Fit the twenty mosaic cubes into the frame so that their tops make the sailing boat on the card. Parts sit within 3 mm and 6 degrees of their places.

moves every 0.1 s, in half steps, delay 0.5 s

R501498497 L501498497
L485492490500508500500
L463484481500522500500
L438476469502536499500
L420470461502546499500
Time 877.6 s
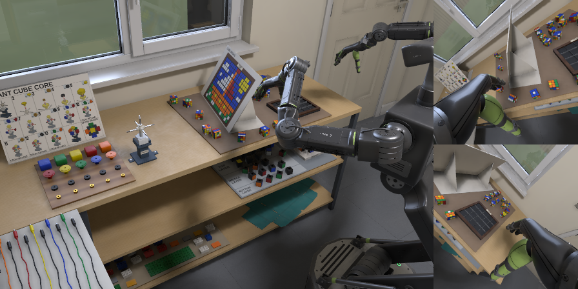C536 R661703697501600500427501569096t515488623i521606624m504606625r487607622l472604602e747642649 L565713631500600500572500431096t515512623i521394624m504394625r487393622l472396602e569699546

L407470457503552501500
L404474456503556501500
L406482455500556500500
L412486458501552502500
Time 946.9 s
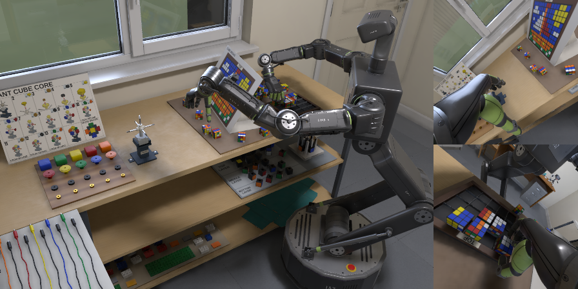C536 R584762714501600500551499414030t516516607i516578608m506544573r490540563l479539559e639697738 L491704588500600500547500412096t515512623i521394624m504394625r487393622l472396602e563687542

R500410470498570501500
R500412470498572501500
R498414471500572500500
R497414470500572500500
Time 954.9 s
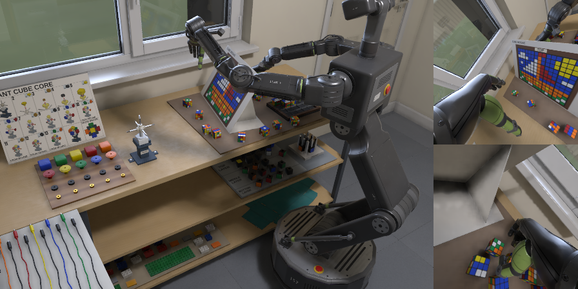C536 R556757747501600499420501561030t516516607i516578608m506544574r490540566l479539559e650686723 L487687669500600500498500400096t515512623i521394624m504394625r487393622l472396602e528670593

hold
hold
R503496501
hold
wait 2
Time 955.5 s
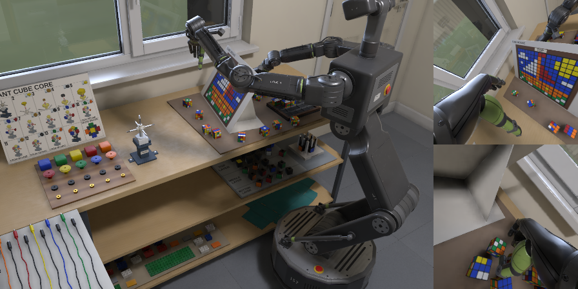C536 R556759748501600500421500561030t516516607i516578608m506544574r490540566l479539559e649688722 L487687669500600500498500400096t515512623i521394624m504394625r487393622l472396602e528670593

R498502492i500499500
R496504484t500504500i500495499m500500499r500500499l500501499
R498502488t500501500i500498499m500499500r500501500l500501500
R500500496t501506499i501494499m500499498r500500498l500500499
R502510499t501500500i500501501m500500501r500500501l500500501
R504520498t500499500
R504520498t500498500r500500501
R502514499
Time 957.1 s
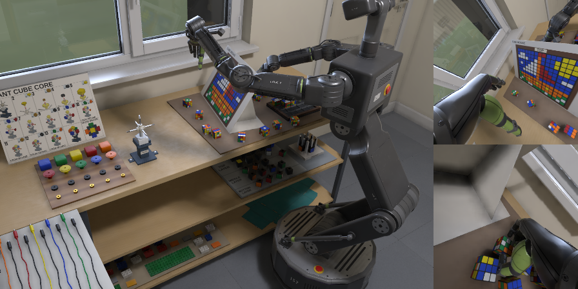C536 R555765746501600500421500561026t516518607i516575608m506544575r490540566l479539560e647691720 L487687669500600500498500400096t515512623i521394624m504394625r487393622l472396602e528670593

Rt500507498i501493497m500500497r500500497l501500497
Rt500508497i501490496m500500497
Rt501506498i501494498m500500497r500500497l501500497
R504492498t501508498i501493498m500500497r500500497
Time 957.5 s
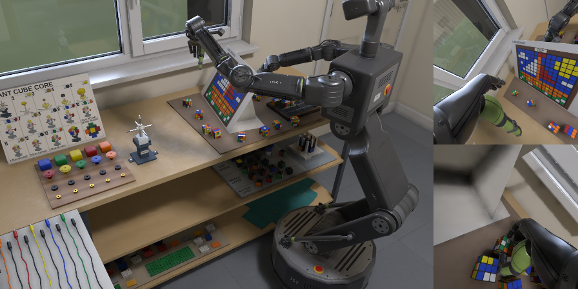C536 R555765746501600500421501561022t516521607i517572608m506544575r490540566l479539560e647691720 L487687669500600500498500400096t515512623i521394624m504394625r487393622l472396602e528670593

R504462498i501492498m500500497r500500497l500500498
R503432501500498500500t501509498i501491498m500500497r500500497l500500498
R507420496500494500500t501510497m500500497r500500497l500501498e516458517
R516424492500486500500i502490497m500500497l500501498e528458519
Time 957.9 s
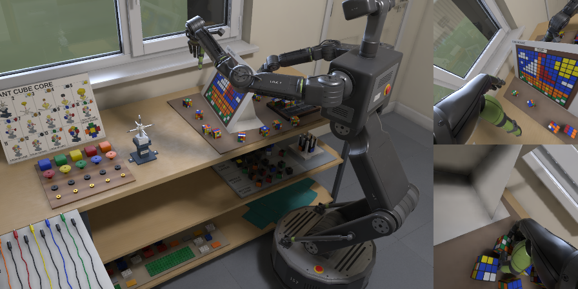C536 R555765746501600500421501561018t516524606i517570606m506544571r490540563l479539557e647691720 L487687669500600500498500400096t515512623i521394624m504394625r487393622l472396602e528670593

R538448482500464500500m500500497r500501498l500501498e549470524
R557472472499442498500m500500497l500501498e567488523
R567484469500432500500e576500519
R571488467498428501500m500501499r499501499l500501499e568502514
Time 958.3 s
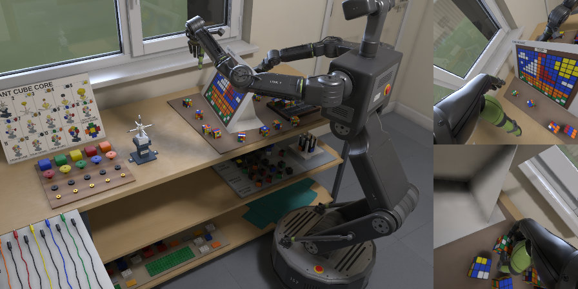C536 R555755746501600500420500560018t517524607i517570607m506544567r490540560l479540554e648688722 L487687669500600500498500400096t515512623i521394624m504394625r487393622l472396602e528670593

R571490467498426501500
R568492466498428501500
R570494465497428499500t501510496r500502499
R570494465499426498500
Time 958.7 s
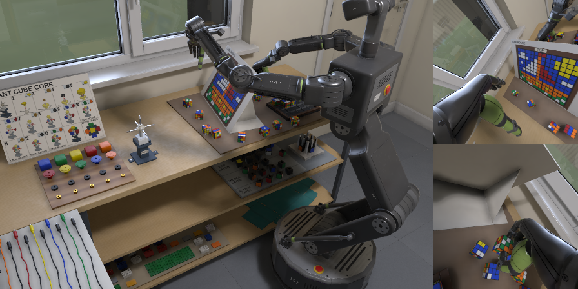C536 R564746742501600501405501532018t517524607i518570608m506544564r490541557l478541552e660681727 L487687669500600500498500400096t515512623i521394624m504394625r487393622l472396602e528671593

R570496465500426500500
R570498465498428501500
R570500465497428499500e509502500
R568502466499428498500e504498500
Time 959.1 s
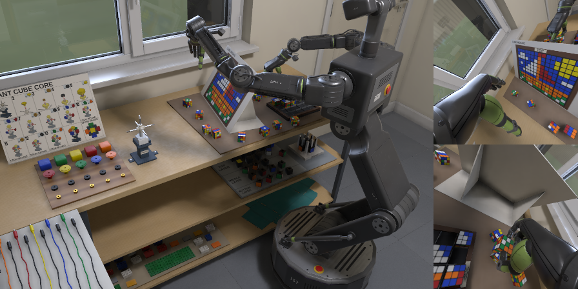C536 R580744735500600501402500478018t517524607i518570608m506545563r490542557l478542551e674682729 L487687669500600500498500400096t515512623i521394624m504394625r487393622l472396602e529670593

R568502466499428498500e502502499
R570504465499428498500e500502500
R570506465499428498500
R570508465499428498500
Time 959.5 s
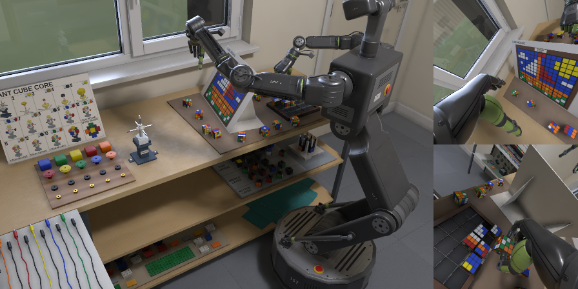C536 R595743727499600501428500430018t517524607i518570608m506545563r490543556l478542551e682685729 L487687669500600500498500400096t515512623i521394624m504394625r487393622l472396602e529670593

R568510466499428498500
R568512466501428497500
R566512467501432497500e504498500
R557512472501440497500e504498500
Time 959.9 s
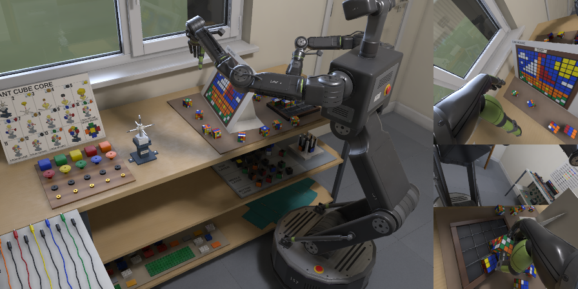C536 R610744720499600500475500403018t517524607i518570608m506545563r490543556l478542551e684684729 L487687669500600500498500400096t515512623i521394624m504394625r487393622l472396602e529670593

R540518481499460498500e497504499
R521520489499480498500
R509512495499492498500
hold
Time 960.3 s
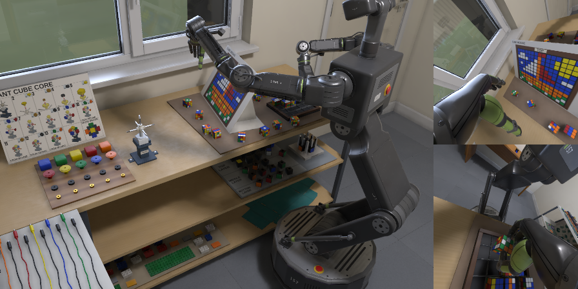C536 R625746713499600500529501404018t517524607i518570608m506545563r490543556l478542551e686685728 L487687669500600500498500400096t515512623i521394624m504394625r487393622l472396602e529670593

hold
hold
R496516497
R494534497497500499500
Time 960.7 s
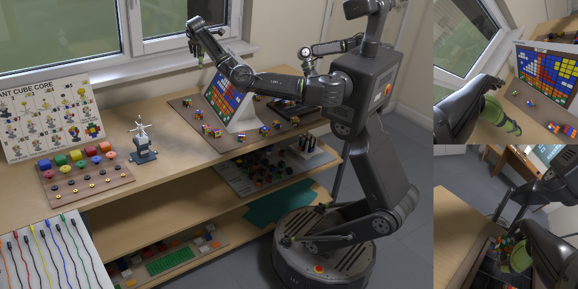C536 R632750710500600500552500415018t517524607i518570608m506545563r490543556l478542551e687685728 L487687669500600500498500400096t515512623i521394624m504394625r487393622l472396602e529670593

R496540497
R499536498
R502528499
R504520498
R502512499
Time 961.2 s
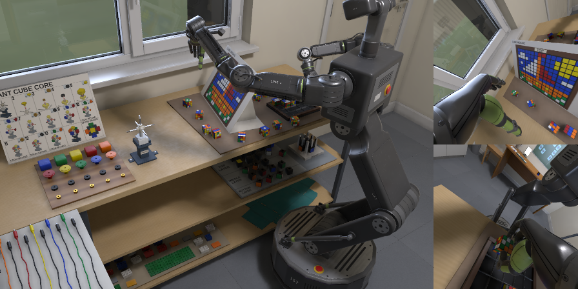C536 R632752710500600499553500415018t517524607i518570608m506545563r490543556l478542551e686686728 L487687669500600500498500400096t515512623i521394624m504394625r487393622l472396602e529670593

R501506497
R499502498
hold
hold
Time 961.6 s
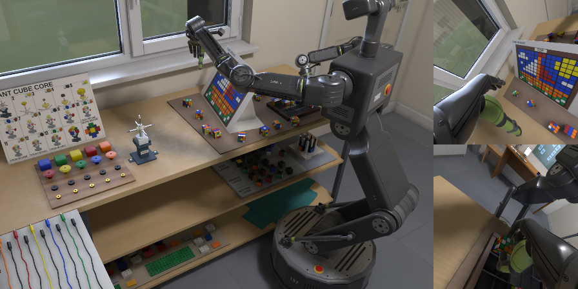C536 R631760710501600498553498415018t517524607i518570608m506545563r490543556l478542551e684690727 L487687669500600500498500400096t515512623i521394624m504394625r487393622l472396602e529670593

Rt501508497i501493497
R502498499t500503499i500497499
Rt500499500i500501500
Rt500496500i500503500
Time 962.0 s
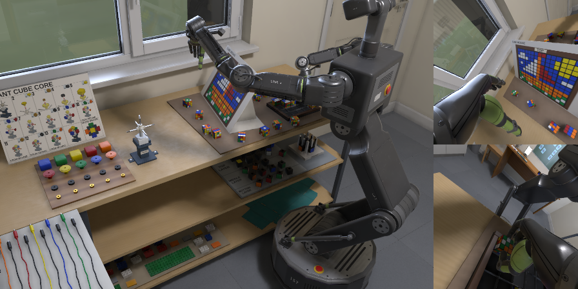C536 R631762710501600498553498415018t517524607i518570608m506545563r490543556l478542551e684691727 L487687669500600500498500400096t515512623i521394624m504394625r487393622l472396602e529670593

Rt499494501i500505500
Rt498493501i499507500m500499505r500498503l500498504
Rt499496500i499505500m500498507r500497504l500499503
Ri499502500m500498507r500499505l501498505
Rm500500506r500499503l500500503
Rl500500503
R501494497r500500502l500500502
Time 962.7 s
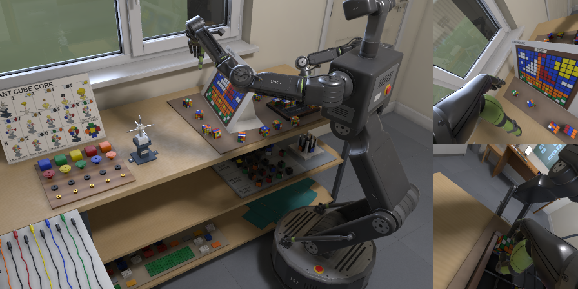C536 R631762710500600498553498415024t517520607i517573608m506545563r490543556l478542551e684691727 L487687669500600500498500400096t515512623i521394624m504394625r487393622l472396602e529670593

R498472496m500500501r500500502
R494452492r500500502l501500501
R475452475500502500500r500500502l501500501
R453464455500506500500r500500502e459492504
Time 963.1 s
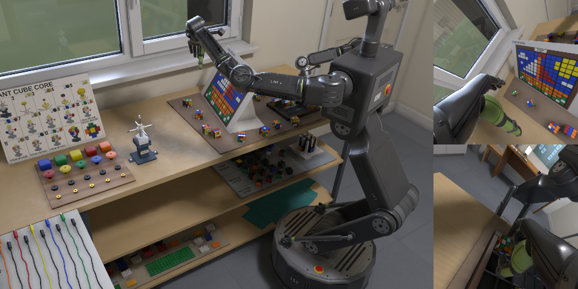C536 R631762710500600498553498415029t516517607i516578608m506543571r490541561l478540556e684691727 L487687669500600500498500400096t515512623i521394624m504394625r487393622l472396602e529670593

R433474438500508500500r500500502l500499501
R423482428502510499500
R419488425501512502500
R419492425501510502500
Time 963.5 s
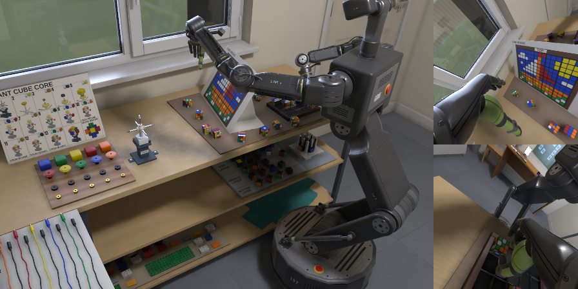C536 R630757709500600498553498415029t516517607i516578608m506543574r490540564l478540558e684689728 L487687669500600500498500400096t515512623i521394624m504394625r487393622l472396602e529670593

R422498426501510502500e416512479
R421502424501510502500e416510474
R420506427501512502500e417512467
R423510428500510500500e420516461
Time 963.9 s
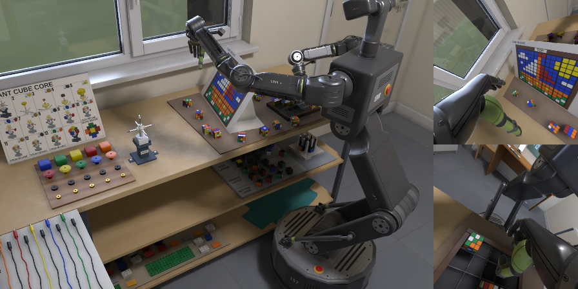C536 R617751697501600499548499412029t516517607i516578608m506543574r490540566l479539559e673689727 L487687669500600500498500400096t515512623i521394624m504394625r487393622l472396602e529670593

R432514436500508500500e431516460
R444522446499508503500e444518462
R467528468499506503500
R488532486
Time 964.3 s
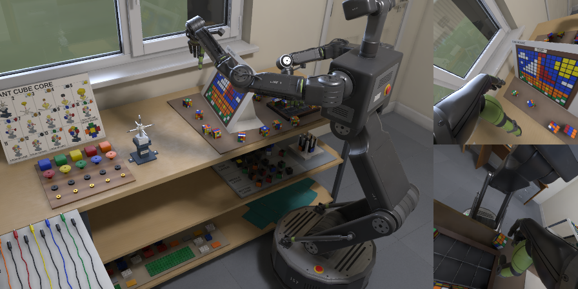C536 R599751680500600500541500409029t516517607i516578608m506543574r490540566l478539559e655692723 L487687669500600500498500400096t515512623i521394624m504394625r487393622l472396602e529670593

R498520496
hold
hold
hold
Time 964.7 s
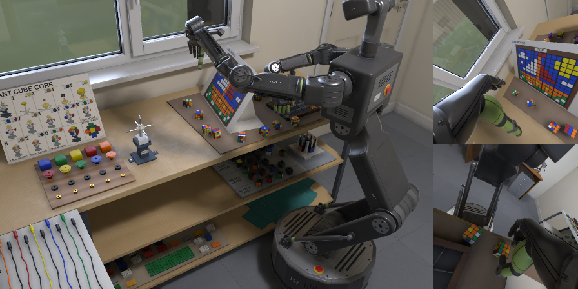C536 R583754666501600500534500406029t516517607i516578608m506543574r490540566l478539559e639695714 L487687669500600500498500400096t515512623i521394624m504394625r487393622l472396602e529670593

R500512500
R500526500
R502526499501498502500
R502516499
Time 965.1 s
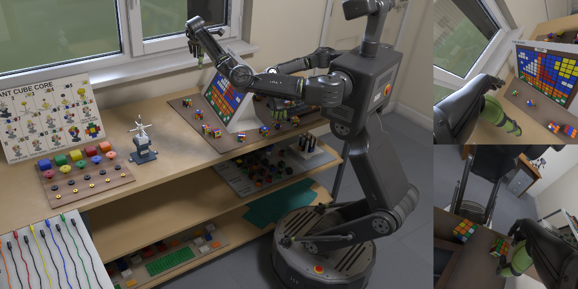C536 R581759664500600500533500406029t516517607i516578608m506543574r490540566l478539559e637698712 L487687669500600500498500400096t515512623i521394624m504394625r487393622l472396602e529670593

R502506499500500500500
hold
hold
Rt501512499i501488500
